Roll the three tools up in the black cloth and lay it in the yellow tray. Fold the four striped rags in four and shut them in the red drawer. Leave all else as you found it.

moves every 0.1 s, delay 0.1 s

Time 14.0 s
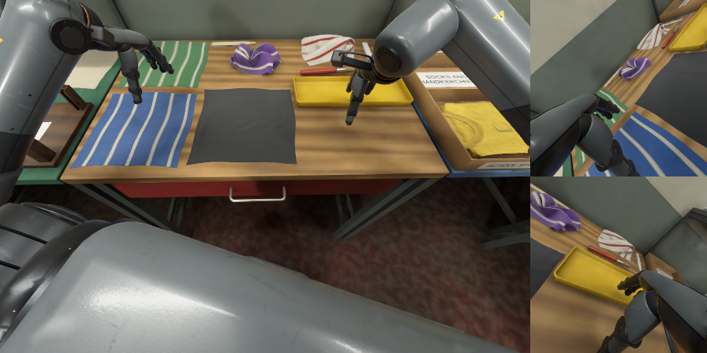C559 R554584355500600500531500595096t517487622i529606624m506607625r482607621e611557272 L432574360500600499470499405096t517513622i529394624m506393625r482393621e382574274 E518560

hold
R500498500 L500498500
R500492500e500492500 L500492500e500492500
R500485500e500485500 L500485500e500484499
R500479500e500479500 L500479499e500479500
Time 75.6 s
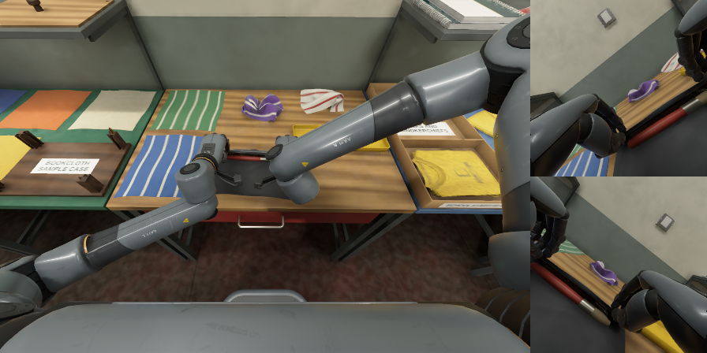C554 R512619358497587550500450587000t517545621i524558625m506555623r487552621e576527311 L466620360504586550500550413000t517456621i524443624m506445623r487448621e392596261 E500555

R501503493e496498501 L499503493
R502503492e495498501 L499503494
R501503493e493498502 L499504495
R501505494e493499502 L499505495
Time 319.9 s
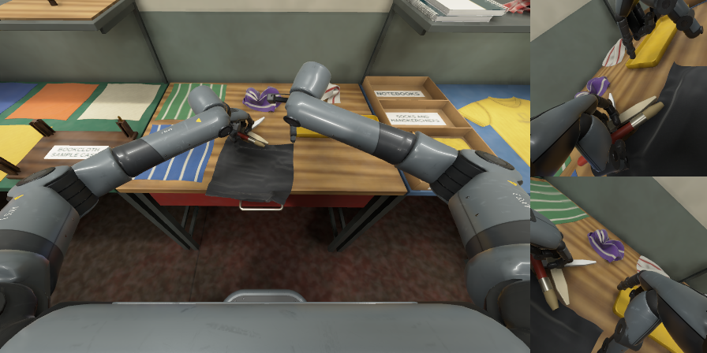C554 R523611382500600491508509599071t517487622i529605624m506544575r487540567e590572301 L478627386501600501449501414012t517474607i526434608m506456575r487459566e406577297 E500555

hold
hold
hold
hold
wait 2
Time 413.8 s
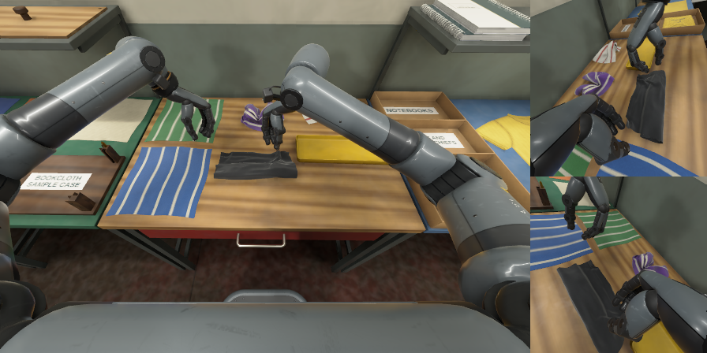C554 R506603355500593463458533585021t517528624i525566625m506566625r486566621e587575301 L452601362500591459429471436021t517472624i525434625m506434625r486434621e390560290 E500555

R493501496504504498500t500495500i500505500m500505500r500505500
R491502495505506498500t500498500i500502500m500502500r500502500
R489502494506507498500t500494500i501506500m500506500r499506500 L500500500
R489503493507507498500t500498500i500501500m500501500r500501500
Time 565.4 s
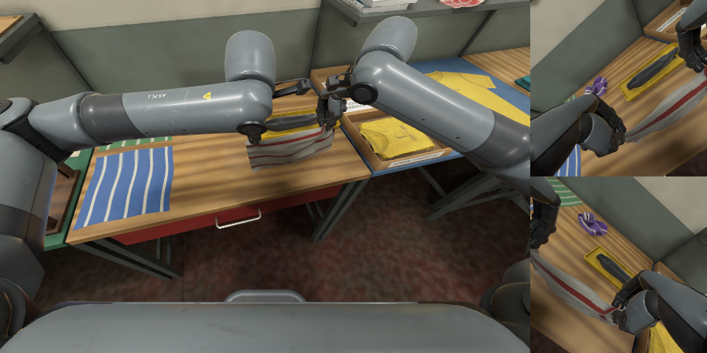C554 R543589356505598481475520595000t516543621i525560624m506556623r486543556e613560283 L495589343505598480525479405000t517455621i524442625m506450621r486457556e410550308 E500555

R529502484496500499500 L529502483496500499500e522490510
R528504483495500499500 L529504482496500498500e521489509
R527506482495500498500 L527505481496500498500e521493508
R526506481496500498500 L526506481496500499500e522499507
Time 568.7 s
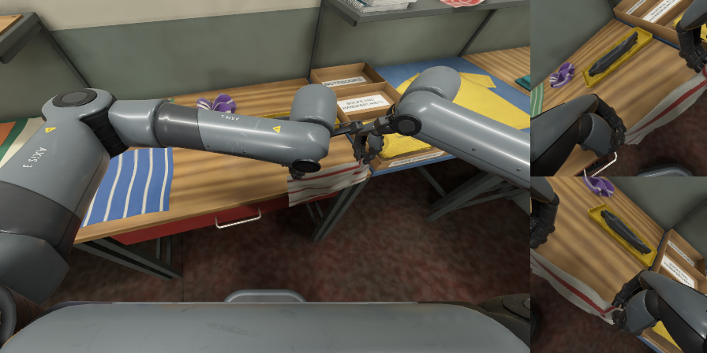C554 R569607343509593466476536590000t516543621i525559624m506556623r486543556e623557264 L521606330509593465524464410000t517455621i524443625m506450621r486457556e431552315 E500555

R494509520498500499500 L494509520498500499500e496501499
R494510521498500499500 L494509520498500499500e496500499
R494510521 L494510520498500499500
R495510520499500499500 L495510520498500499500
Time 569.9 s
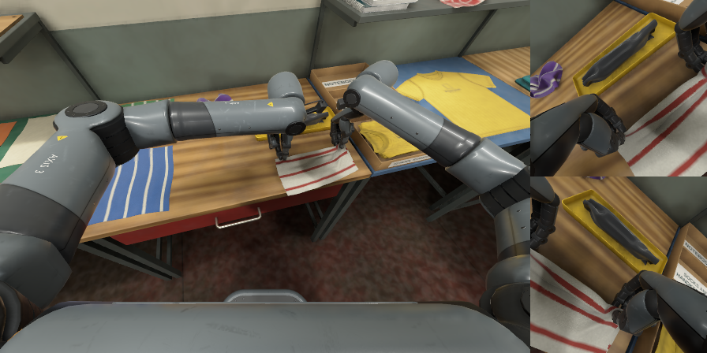C554 R562619370512589455477546586000t516543621i525559624m506556623r486543556e604569291 L513619357512589456522454414000t517455621i524443625m506450621r486457556e431557315 E500555

R495506517498500499500 L495507517498499500500
R496504513499500499500 L496505513499499500500
R497503508499500499500 L498503509499500499500
R499501504 L499501504
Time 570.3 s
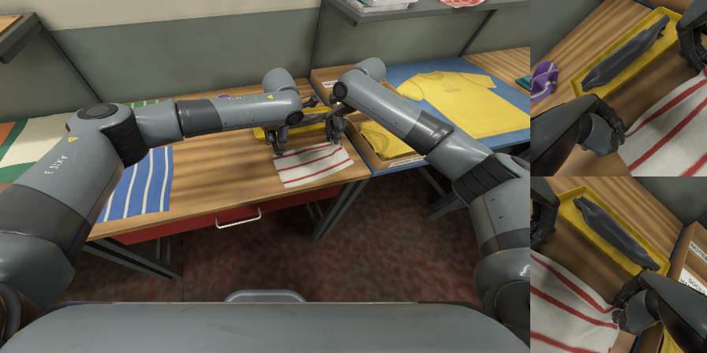C555 R560622377513587452478549584000t516543621i525559624m506556623r486543556e596570297 L512622364513587452523451416000t517455621i524443624m506450621r486457556e435558315 E500555

hold
hold
hold
hold
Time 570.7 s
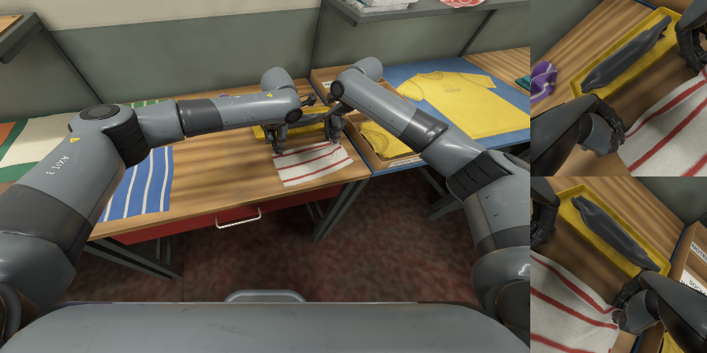C554 R560622378513587452478550584000t516542621i525559624m506556623r486543556e595570298 L511622365513587452522450416000t517455621i524443624m506450621r486457556e435558315 E500555

R500500500 Lt501492497i499509497m500501500r500500501
Lt501500500i500505499m500497502r500501505
R500500501t502509497i499492498m500495498r500500501 Lt500509502i500499500m500491503r500502507
Rt501501500i500496499m500499500r500499505 L500499501i500499500m500493503r500501505
R499499502t501491502i500502500m500505501r500500507 L499499502t499514502i501493500m500490502r500501505
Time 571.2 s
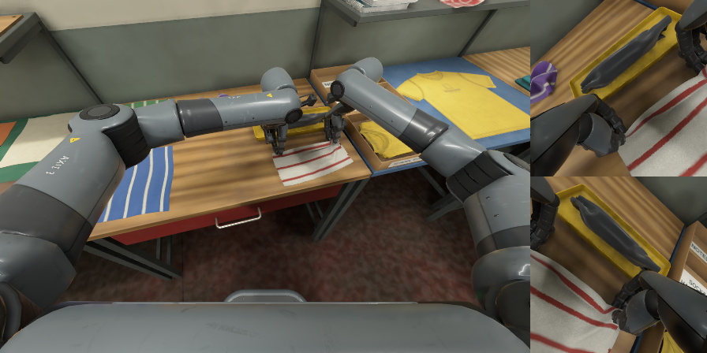C554 R560622378513587452478550584000t516542621i525559624m506556623r486543557e595570298 L511622365513587452522450416000t517457622i524443625m506447623r487459561e435558315 E500555

R499498503t501492502i500501500m500503501r500498508 L499499503t500505501i500498500m500497501r500501504
R499498503t501487502i501507501m500508501 L499498503t500507500i501495500m500494500
R499499503t500496501i500501500m500502500r500499503 L499498503t500501500i500499500m500499500
R499498504t500494500i501505500m500506500 L499498504t500506500i501494500m500494500
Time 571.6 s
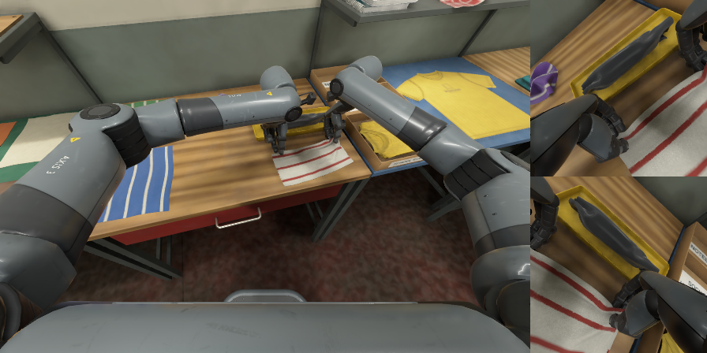C554 R559622379513587452478550584012t517533623i525561625m506561625r487540566e594569299 L511622366513587452522450416013t517468623i525439625m506439625r487460566e435558315 E500555

R498497505t499500500i500501500m500501500 L499497505t500501500i500499500m500499500
R498493504501499501500t500495500i501505500m500505500 L498493504501500500500t500506500i501494500m500494500
R499489502502499501500t500499500i500501500m500501500 L498489502502501500500t500501500i500499500m500499500e496491501
R500484500503498502500t500495500i500505500m500505500 L496484500504502500500t500505500i500495500m500495500
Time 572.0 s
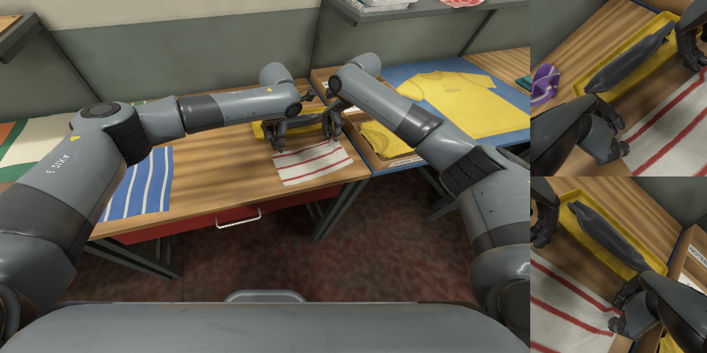C554 R559621381513587452477549584020t517529624i525565625m506565625r487540567e592569300 L510620368513587452522450416022t517472623i525434625m506434625r487460567e436557315 E500555

R499481499505497503500t500496500 L495481498506503500500t500503500
R497479498507497503500 L492479496507504501500
R495477497508496503500 L488477495509505501500
R490477496509495504500 L483477494510507501500
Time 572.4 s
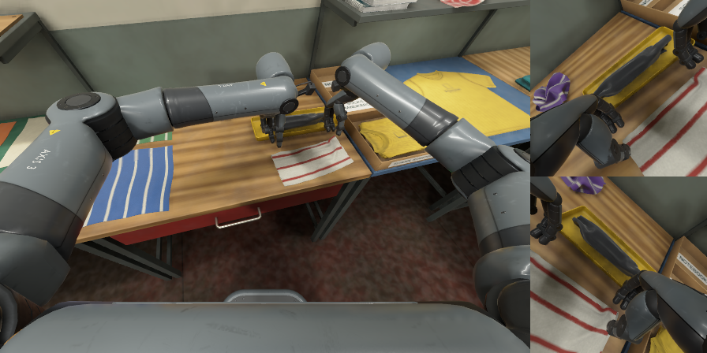C554 R558613381511591459472542586030t517524624i526570625m506570625r487540567e596567298 L508613368511591459519458411030t517476623i526430625m506430625r487460567e430553315 E500555

R485478494510495505500 L478478492511508501500
R482480492511495505500 L474480491512508501500
R480481492512495505500e512499489 L472482490512508501500
R481485493510496504500 L475485491510508500500
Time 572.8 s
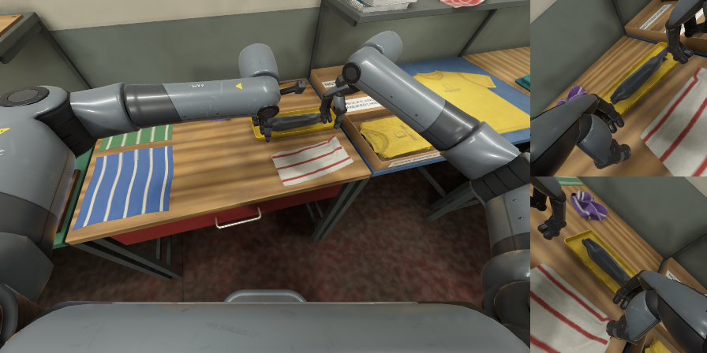C554 R552603380508596475463526589030t517523624i526570625m506570625r487540567e602567293 L499603365506597475509474404031t517477623i526429625m506430625r487460567e416548311 E500555

R486489494507497503500 L481489493508506500500
R492494497504499503500 L489495497505503500500
L496499499
hold
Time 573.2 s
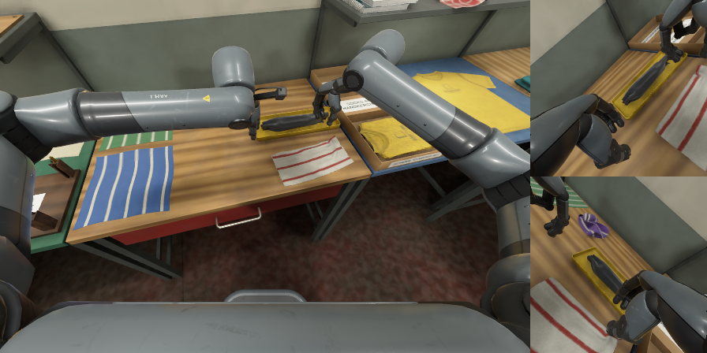C554 R546598378504599487458514590030t517523624i526570625m506570625r487540567e605567290 L490598363504599487500487401031t517477623i526429625m506430625r487460567e405547305 E500555

R500500500
hold
hold
B502500502
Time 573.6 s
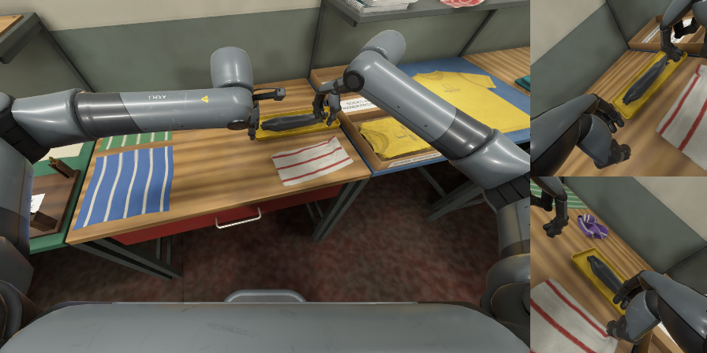C554 R545599378503599487459513590030t517523624i526570625m506570625r487540567e605567290 L490598363504599487500487401031t517477623i526429625m506430625r487460567e405547305 E500555

B511500511
B525501527
R498502504 L498502504 B539502543
R496503506499499499500 L496504505499500500500 B549502552
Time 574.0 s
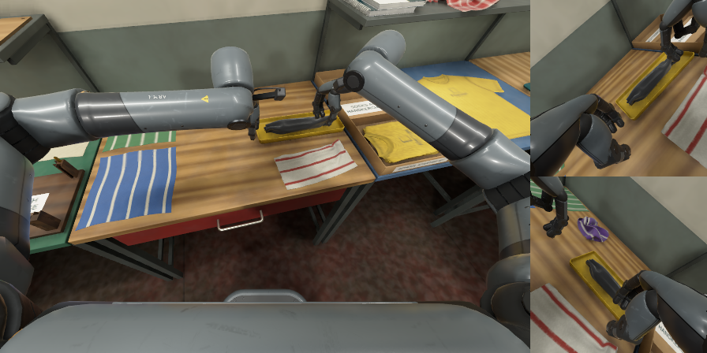C554 R545598378503599488458513590030t517523624i526570625m506570625r487540567e604568292 L490598363504599488500488401031t517477623i526429625m506430625r487460567e404547307 E500555

B553503555
B551503553
L500498498 B543502545
R500498497 B531501529
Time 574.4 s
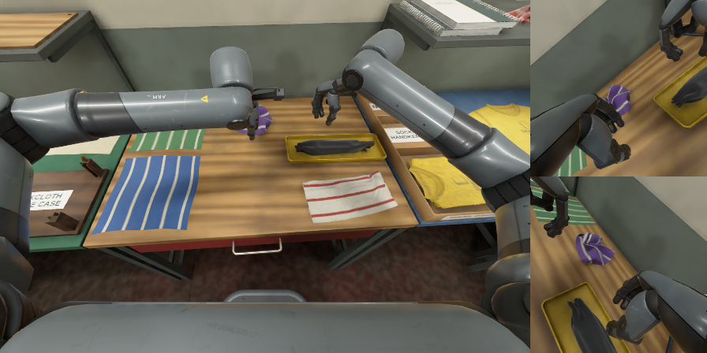C555 R545599378504599486458514590030t517523624i526570625m506570625r487540567e604567290 L489599362504599487500487401031t517477623i526429625m506430625r487460567e404546304 E500555

B516500514
R503498496 L503498497
L503497496
hold
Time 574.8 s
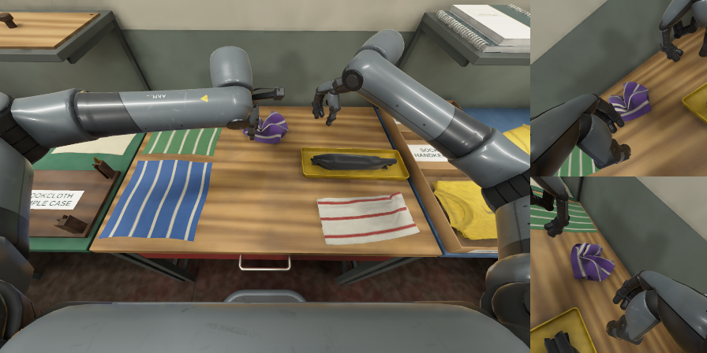C555 R545599377504599486458514590030t517523624i526570625m506570625r487540567e605567290 L490599362504599486500486401031t517477623i526429625m506430625r487460567e405546304 E500555

hold
hold
hold
hold
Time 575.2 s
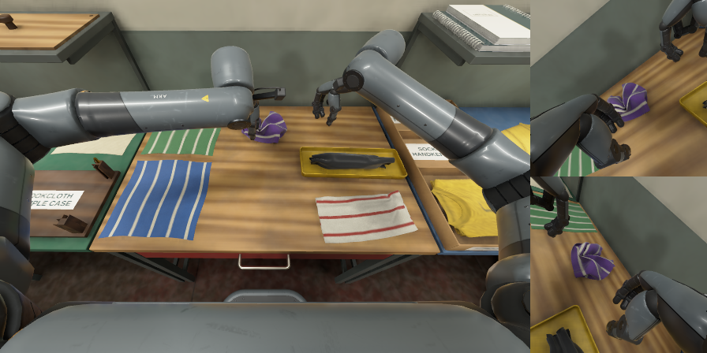C555 R545599378504599487458514590030t517523624i526570625m506570625r487540567e605567290 L490598363504599487500487401031t517477623i526429625m506430625r487460567e405546305 E500555

hold
hold
R498501500501498500500 L496501502501503500500
R496501499502495501500 L491501503502507500500
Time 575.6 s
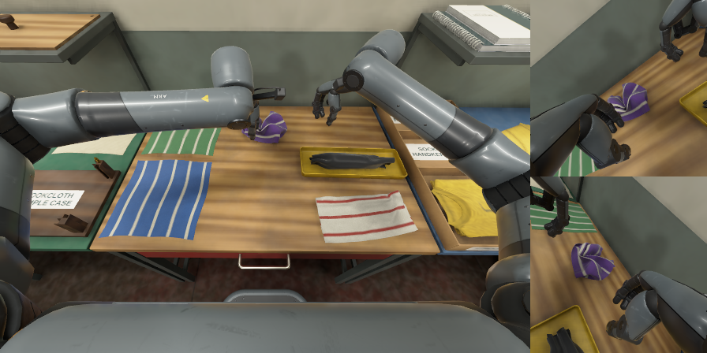C554 R545598378504599487458514590030t517523624i526570625m506570625r487540567e605567291 L490598363504599487500487401031t517477623i526429625m506430625r487460567e405546305 E500555

R493500498503492502500 L485501505503511500500
R490500497504489502500 L481501507504514500500
R488502498504488502500 L479502509504516500500
R488503498504488502500 L479502510504517500500
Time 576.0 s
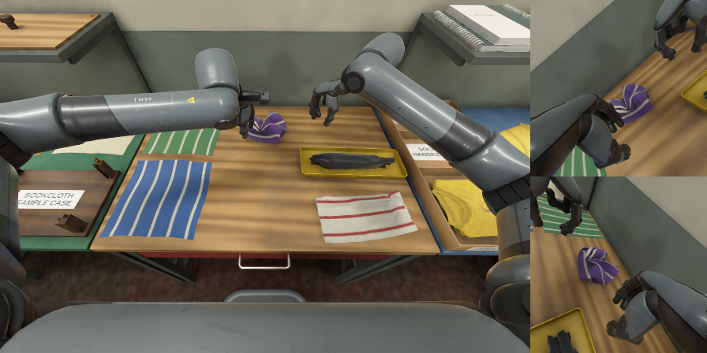C554 R542599377503600492447509585030t517523624i526570625m506570625r487540567e605568290 L484599365502600491484491402031t517477623i526429625m506430625r487460567e399546301 E500555

R489503498503487502500 L480503510504518500500
R489503499503487502500 L482503510504518500500
R489503499503488502500 L485503510504518499500
R489503499503488502500 L487503510503518499500
